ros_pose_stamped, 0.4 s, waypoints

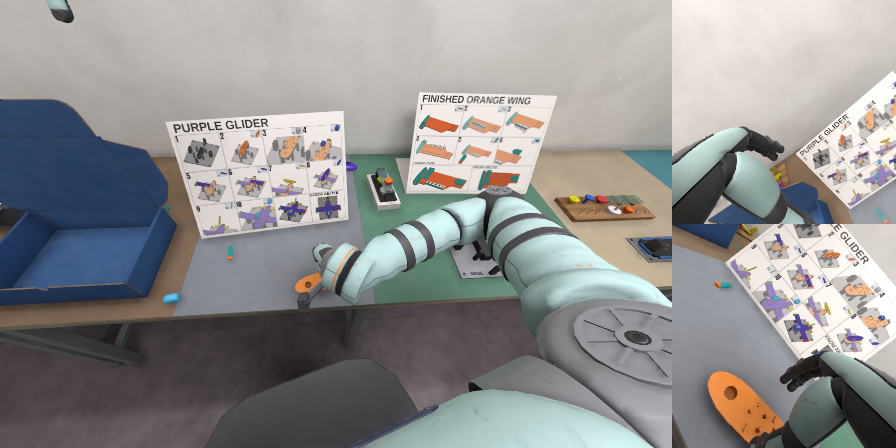R 370 -101 867, 1 -1 -100, 100 1 1, 62, tips 13 2 104, 18 77 105, 3 77 105. L 496 101 1320, 0 0 -100, -100 0 0, 81, tips 13 10 103, 18 -89 104, 3 -90 105. Base. Head -19 46. Camera 126 -26 1376, 57 -23 -79, -33 -94 4
right_pose: {position: {x: 0.3704, y: -0.1006, z: 0.8669}, orientation: {x: 0.705, y: 0.709, z: 0.001, w: 0.007}}
right_gripper: {position: 0.0621}
right_thumb: {thumb_x: 0.0126, thumb_y: 0.0020, thumb_z: 0.1042}
right_index: {index_x: 0.0178, index_y: 0.0767, index_z: 0.1052}
right_middle: {middle_x: 0.0035, middle_y: 0.0767, middle_z: 0.1053}
left_pose: {position: {x: 0.4956, y: 0.1008, z: 1.3199}, orientation: {x: -0.708, y: 0.707, z: 0.002, w: 0.000}}
left_gripper: {position: 0.0806}
left_thumb: {thumb_x: 0.0127, thumb_y: 0.0103, thumb_z: 0.1033}
left_index: {index_x: 0.0178, index_y: -0.0890, index_z: 0.1043}
left_middle: {middle_x: 0.0034, middle_y: -0.0895, middle_z: 0.1052}
base: {forward: 0.0000, left: 0.0000, turn_left: 0.000}
head: {pan: -0.335, tilt: 0.805}

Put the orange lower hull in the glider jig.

right_pose: {position: {x: 0.3692, y: -0.0980, z: 0.8609}, orientation: {x: 0.707, y: 0.707, z: 0.000, w: -0.001}}
right_gripper: {position: 0.0622}
right_thumb: {thumb_x: 0.0127, thumb_y: 0.0017, thumb_z: 0.1042}
right_index: {index_x: 0.0177, index_y: 0.0769, index_z: 0.1051}
right_middle: {middle_x: 0.0035, middle_y: 0.0771, middle_z: 0.1053}
left_pose: {position: {x: 0.4961, y: 0.1003, z: 1.3200}, orientation: {x: -0.707, y: 0.707, z: 0.000, w: 0.000}}
